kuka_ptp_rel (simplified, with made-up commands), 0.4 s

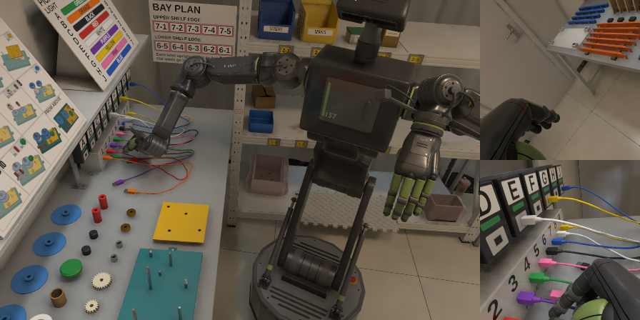R joints 39 79 -76 79 -143 91 11, 272 -733 42, 20 -70 -68, -93 -35 9, 0, tips 14 41 124, 18 52 126, 6 44 69, -10 41 61, -22 40 55. L joints 103 49 -70 116 76 -98 63, 460 177 372, 0 0 -100, -100 0 0, 96, tips 15 12 123, 21 -106 124, 4 -106 125, -13 -107 122, -28 -104 102. Torso joints 457. Base. Camera 1153 124 889, -73 -32 -60, -44 90 6

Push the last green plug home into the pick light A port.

R: PTP_REL {A1 3.40, A2 -2.36, A3 -4.87, A4 -3.93, A5 0.01, A6 -1.93, A7 0.45}
R: SET_thumb({thumb_x -0.8, thumb_y -10.8, thumb_z 1.1})
R: SET_index({index_x -2.1, index_y 11.2, index_z 1.5})
R: SET_middle({middle_x 0.0, middle_y 0.0, middle_z 3.5})
R: SET_ring({ring_x 0.1, ring_y -1.1, ring_z 2.5})
R: SET_little({little_x 0.6, little_y 0.0, little_z 0.6})
L: PTP_REL {A1 0.04, A2 0.03, A3 0.03, A4 0.05, A5 0.05, A6 -0.03, A7 0.03}
